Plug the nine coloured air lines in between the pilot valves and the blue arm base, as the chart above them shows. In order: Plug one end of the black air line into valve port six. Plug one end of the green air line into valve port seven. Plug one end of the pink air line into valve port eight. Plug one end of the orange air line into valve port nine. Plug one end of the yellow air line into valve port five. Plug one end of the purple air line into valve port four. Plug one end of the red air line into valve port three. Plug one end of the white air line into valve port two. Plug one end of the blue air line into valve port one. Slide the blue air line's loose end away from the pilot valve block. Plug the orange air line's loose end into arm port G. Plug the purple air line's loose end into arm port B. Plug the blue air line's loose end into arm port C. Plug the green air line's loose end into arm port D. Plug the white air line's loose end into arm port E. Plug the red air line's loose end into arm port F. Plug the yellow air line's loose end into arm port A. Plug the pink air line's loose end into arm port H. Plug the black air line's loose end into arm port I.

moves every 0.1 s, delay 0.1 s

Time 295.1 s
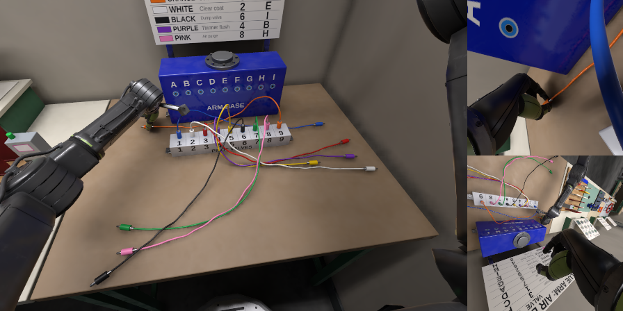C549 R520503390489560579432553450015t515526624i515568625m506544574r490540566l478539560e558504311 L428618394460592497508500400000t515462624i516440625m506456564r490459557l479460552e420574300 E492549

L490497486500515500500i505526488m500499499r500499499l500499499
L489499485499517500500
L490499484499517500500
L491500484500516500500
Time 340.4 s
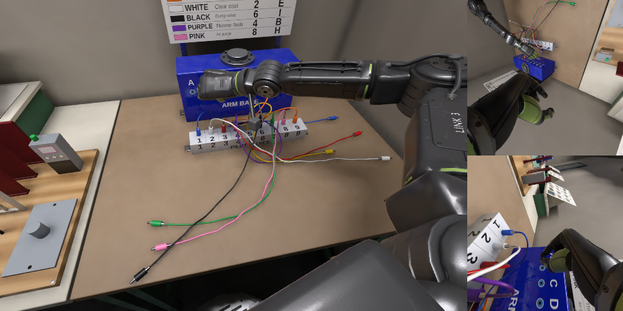C549 R482588391469568567405474482000t513543624i516556625m506544571r490540563l479539557e586544332 L399503353464560572416447502014t515474624i515432625m506457574r490459566l478460559e416497261 E474549

Rt501507498i501493498l500501500
Rt503518493i503483493m500500498r500501498l500501498
Rt503523490i504479490m500500497r500500497l501500497
R499499498t502513495i501488495m500500497r500500497l501501497
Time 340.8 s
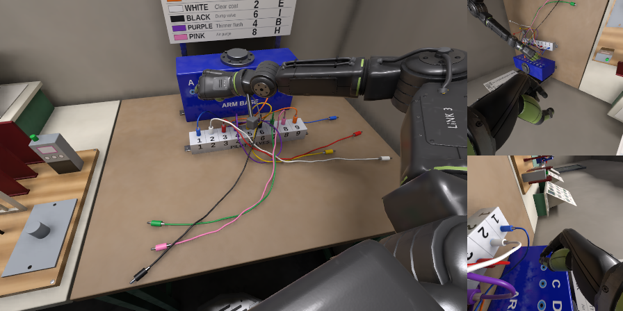C549 R481589394468567567405473481000t514543624i517553625m506544574r490540565l479539559e583543333 L399503353464559572416447502014t515474624i515432625m506457574r490459566l478460559e415497261 E474549

Rt501503499i499498499m500500497r500500497l501501497 L501500499
Rt502502498i501498499m500500497r500500497 L503500501502501499500
Rm500500497r500500497l500500498 L506500505504502497500
Ri501497499m500500497r500501498l500500499 L509499508506504496500
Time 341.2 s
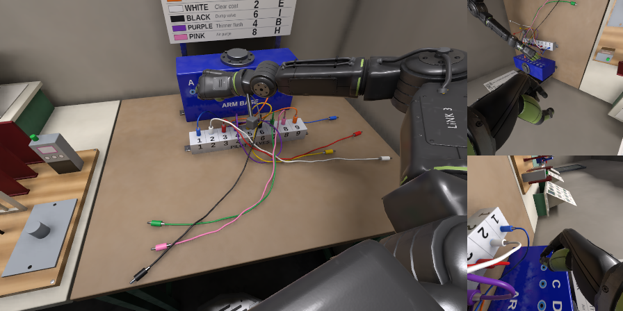C549 R481589394468567567405473481000t514543624i516554625m506544570r490540561l479540555e583543333 L399503354465559573415447502014t515474624i515432625m506457574r490459566l478460559e415497261 E474549

Rt501503499m500500499 L513499513507505495500
Rr500501500 L517498516509505493500
L521496518511506491500
L524494519513506489500
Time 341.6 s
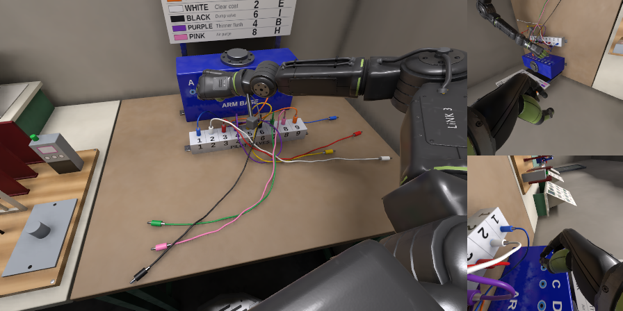C549 R481589394468567567405473481000t514542624i517554625m506544567r490541560l479540554e583543333 L405503360474554580411454502014t515474624i515432625m506457574r490459566l478460559e414498262 E474549

Rr500500501 L526491520515506487500e494506501
L528487520516506485500e494506501
L528484519517505482500e492509502
L528480517517504480500e490511502
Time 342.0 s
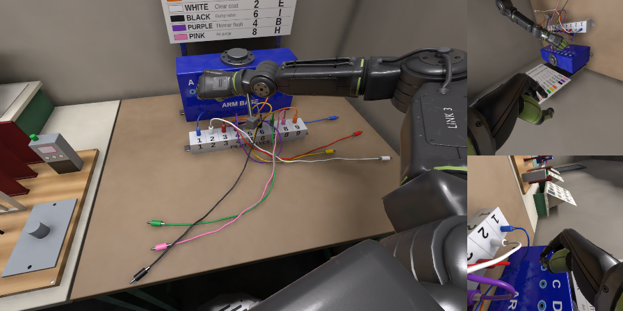C549 R481589394468567567405473481000t514543624i517554625m506544568r490541560l479540554e583543333 L417499370490539591405470502014t515474624i515432625m506457574r490459566l478460559e411501262 E474549

L525477515517502478500e489511501
L521474512516500476500e489511501
L516473509515498474500e488513500
L510473507514495473500e488514500
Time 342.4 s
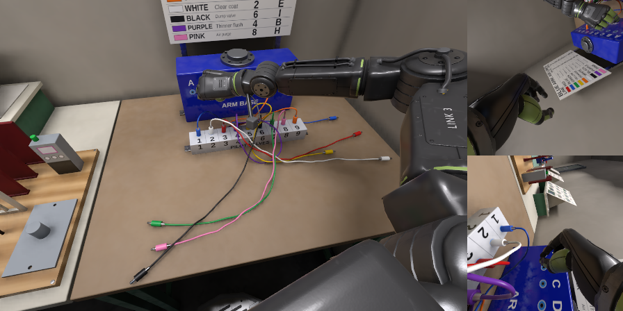C549 R481589394468567567405473481000t514543624i517554625m506544568r490541560l479540554e583543333 L428489378502518598400502501014t515474624i515432625m506457574r490459566l478460559e407505262 E474549

L503474504511493472500e488514500
L497479502507492471500e488515500
L492484502505490472500e489515501
Rl500500501 L489491505503486477500e493514504
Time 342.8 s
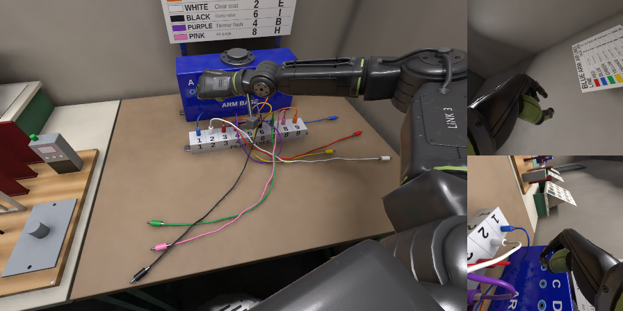C549 R481589394468567567405473481000t514543624i517554625m506544568r490541560l479540554e583543333 L430477381496503600410542495014t515474624i515432625m506457574r490459566l478460559e402509261 E474549

L487500507500483482500
L487509507496482486500e498513507
L488519504491483488500e498514507
L490529501486485490500e498513507
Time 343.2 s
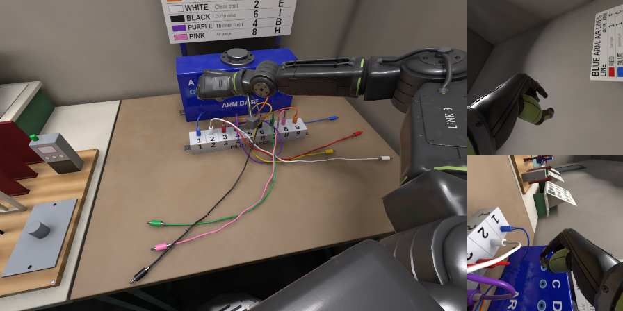C549 R481589394468567567405473481000t514543624i517554625m506544568r490541561l478540555e583543333 L424477384474508596429566476014t515474624i515432625m506457574r490459566l478460559e399515263 E474549

L493536497482486492500e498512506
L498541492479488494500e499512506
L503545487476492496500e499512505
L507547482474495499500e499511505
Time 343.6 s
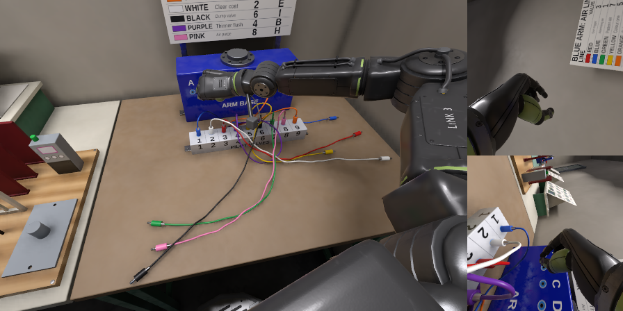C549 R481589394468567567405473481000t514543624i517554625m506544568r490541561l478540555e583543333 L421494383458535584445564446014t515474624i515432625m506457574r490459566l478460559e398520265 E474549

L511547476472498501500e499510504
L514546471472502503500e499510504
L515542466472505504500e500510504
L515538463473507505500e500509504
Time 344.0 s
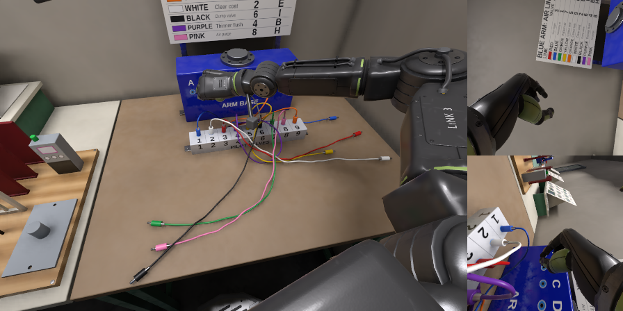C549 R481589394468567567405473481000t514543624i517554625m506544568r490541561l478540555e583543333 L426516373456564563446537425014t515474624i515432625m506457574r490459566l478460559e397525266 E474549

L515534461474509506500e500508503
L514529460476511507500e500508503
L511524459478512507500e501510505
L509520461480512507500e501508504
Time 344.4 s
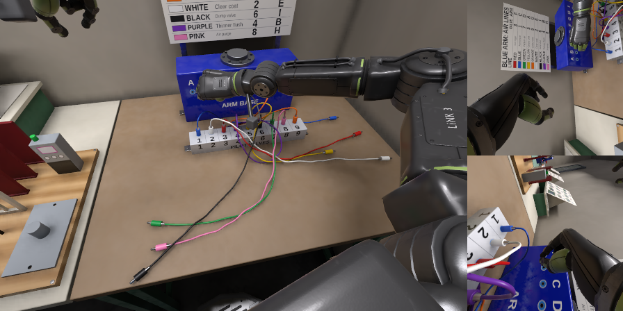C549 R481589394468567567405473481000t514543624i517554625m506544568r490541561l478540555e583543333 L432531356456579542433502425014t515474624i515432625m506457574r490459566l478460559e396529267 E474549

L507516463482512506500e501506503
L505512466484512506500e501506503
L503509469486511505500e501503502
L502507474488510505500e501503502
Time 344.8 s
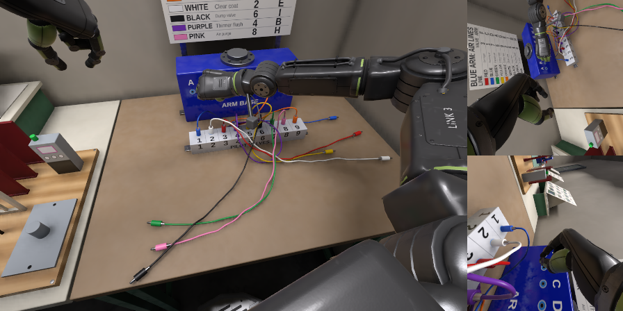C549 R481589394468567567405473481000t514543624i517554625m506544568r490541561l478540555e583543333 L436539340454584529422477442014t515474624i515432625m506457574r490459566l478460559e396532268 E474549

L500505478490508504500e501504502
L500503482492506503500e501503502
L499502487495505502500e501503502
L500500492497503501500e501501501
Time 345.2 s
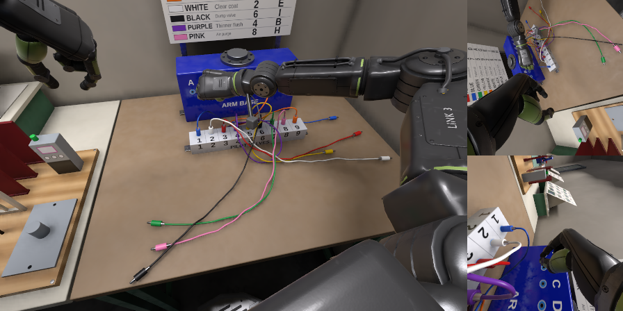C549 R481589394468567567405473481000t514543624i517554625m506544568r490541561l478540555e583543333 L436542331452585523417464457014t515474624i515432625m506457574r490459566l478460559e396534268 E474549

hold
L500499498
L499499498500500500500
hold
hold
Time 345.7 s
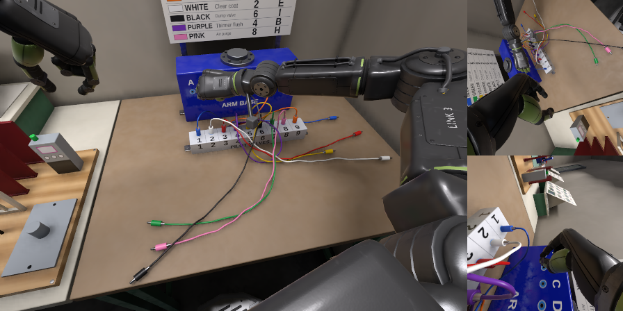C549 R481589394468567567405473481000t514543624i517554625m506544568r490541561l478540555e583543333 L436542329452585522416462460014t515474624i515432625m506457574r490459566l478460559e396534269 E474549

hold
R501495495t501503499i500498499m500500501 Lt500499500i500501500
R503489491t501496500i499503500m500500502r500500501l501500501 Lt500493499i501507499m500500499r500500499l501500499e499496498
R506481486501499500500t501487501i499511501m500500505r500500502l500500502 L500500499t500498500i500503500m499500500l501501500
R506474483501499499500t501483501i499514501m500500505l500500503 L500499499501500501500t501492498i501508498m500500499e498493496
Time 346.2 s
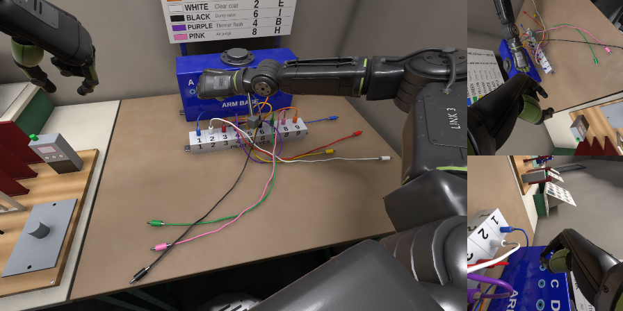C549 R482587393468567567405473482000t514542624i517554625m506544568r490541561l479540555e585543332 L436542329452585521416462460012t515472624i515434625m506457574r490459566l479460559e396533268 E474549

R504466485502497496500t500486500i499512500m500499504r500500502l500500502 Lt499502501i499499501m500500501l500500501
R500460489504494494500t500493500i499506500m500500502r500500502l500500502 L499499498
R495454494506491491500r500500502 Lt499504501i499496501
R492450498507489488500r500500502l500499501
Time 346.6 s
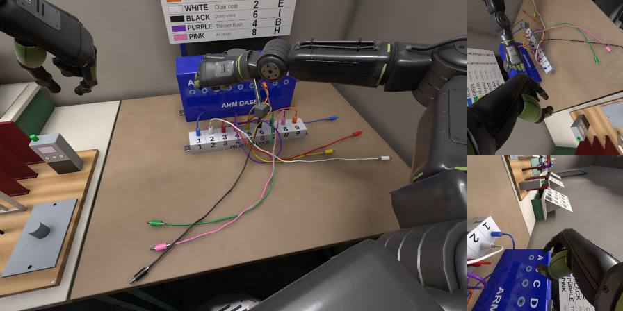C549 R483574387468566568405479476015t515526624i516568626m506543574r490541564l478540558e589537330 L436543329451584522417462460008t515470624i515436626m506457574r490459566l479461560e395531267 E474549

R491450499507488487500t500501500 Lr500500501
R492452499507488488500r500499501e480480505
R492455500507489488500
R492456500508489487500
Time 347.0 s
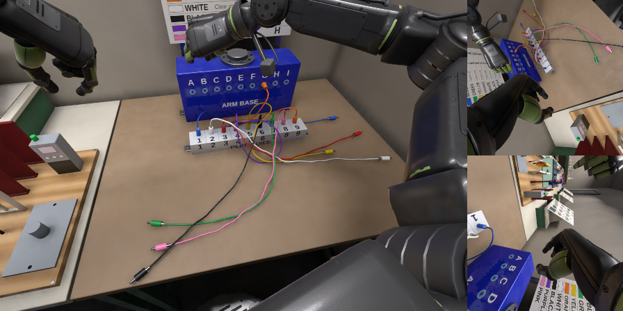C549 R480553387467565569409498459016t515526624i515569626m506544574r490541566l478539559e583530331 L436543329451584522417462460010t515471624i515435625m506457575r490459566l479461560e395532267 E474549

R492457500508488487500
R492458500507488488500
R492458500507489488500e467475500
R492458500508489487500e464472497
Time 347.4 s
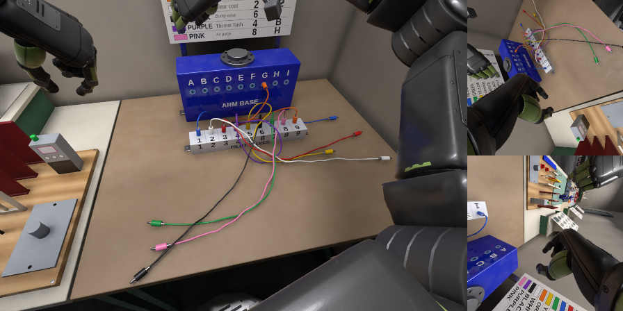C549 R477535387467563570419520444015t515526624i515569626m506544574r490540566l478539559e571521333 L436543329451584522417462460010t515471624i515435625m506457575r490459566l479461560e395532267 E474549

R492456499508489487500e460473495
R492456499507489488500e455475492
R492457500507489488500e450475488
R493459500507490489500e446477485
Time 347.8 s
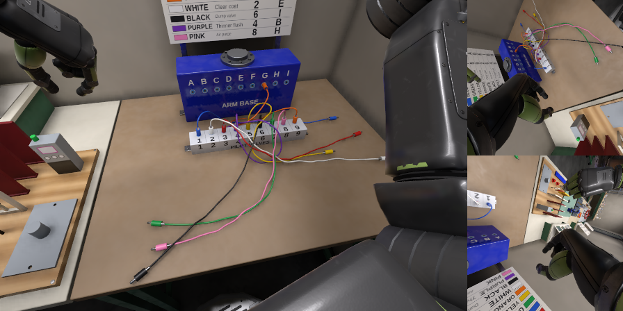C549 R474517388466561571435540435015t515526624i515569626m506544574r490540566l478539559e555510330 L436543329451584522417462460010t515471624i515435625m506457575r490459566l479461560e395532267 E474549

R495468499506493492500e452482485
R497479499504496494500e459489485
R499489499502498497500
L501498499
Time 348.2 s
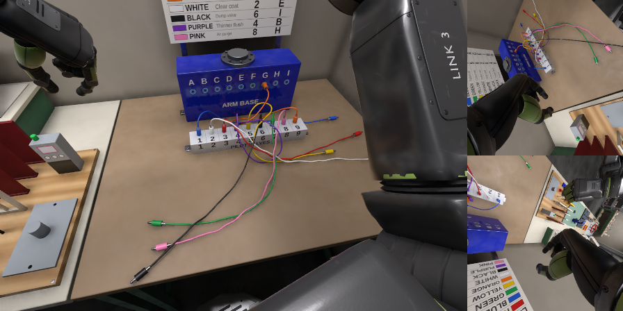C549 R471504388464560572449552431015t515526624i515569626m506544574r490540566l478539559e536502324 L436543329451584522417462460010t515471624i515435625m506457575r490459566l479461560e395532267 E474549

hold
hold
hold
R501499498
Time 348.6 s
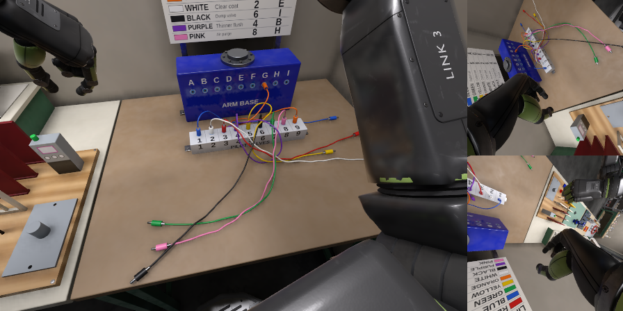C549 R471503388464560572450553431015t515526624i515569626m506544574r490540566l478539559e534501323 L436543329451584522417462460010t515471624i515435625m506457575r490459566l479461560e395531267 E474549

hold
R502499497
hold
hold
hold
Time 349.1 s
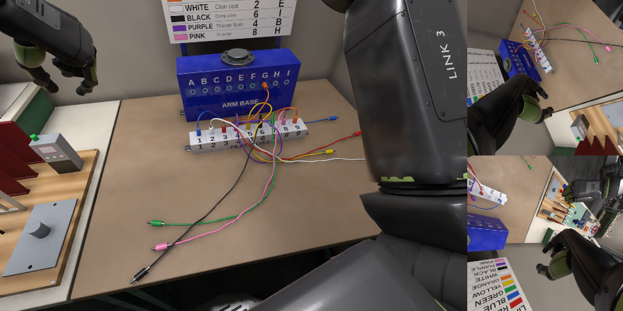C549 R472503388465560572450553432015t515526624i515569626m506544574r490540566l478539559e535501324 L436543329451584522417462460010t515471624i515435625m506457575r490459566l479461560e395531267 E474549

hold
B501498496
B506490484
B513478466
B519467450
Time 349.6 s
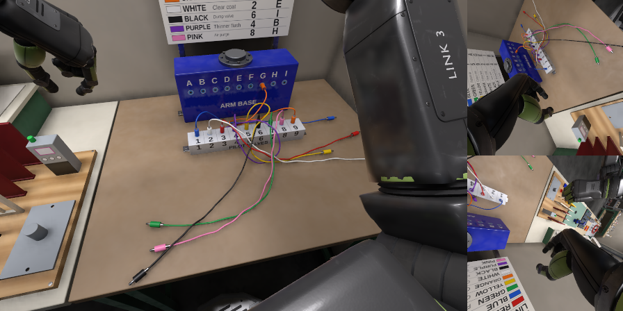C549 R472503388465559572450553432015t515526624i515569626m506544574r490540566l478539559e536501325 L436543329451584523416462460010t515471624i515435625m506457575r490459566l479461560e396532268 E474549

B522461441
B522461439
B519465445
B515473458
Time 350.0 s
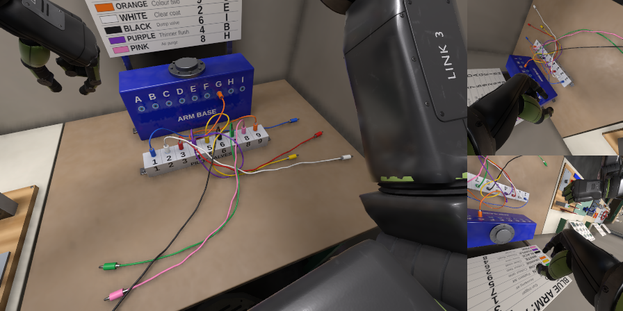C549 R472504389465560572450552431015t515526624i515569626m506544574r490540566l478539559e535502323 L437543329451584522417462461010t515471624i515435625m506457575r490459566l479461560e396531266 E474549

B508485477
R495497491501500499500
L495499495500500499500
L497500498
